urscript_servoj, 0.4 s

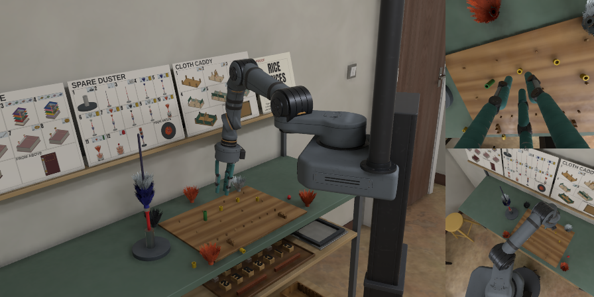R joints -2 39 71 90 23 21 106, 564 -210 102, 13 9 -99, 8 -99 -8, 32. Torso joints 986. Base. Camera -136 1270 888, 40 -85 -35, -91 -41 -4
servoj([-0.0267, 0.6887, 1.2415, 1.5684, 0.3956, 0.3725, 1.8475])
rq_move(192)
set_torso([0.986])
set_base([0.000, 0.000, 0.0000])

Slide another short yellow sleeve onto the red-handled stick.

servoj([-0.0256, 0.6799, 1.2871, 1.5304, 0.4113, 0.3619, 1.8450])
set_base([0.000, 0.000, -0.0001])
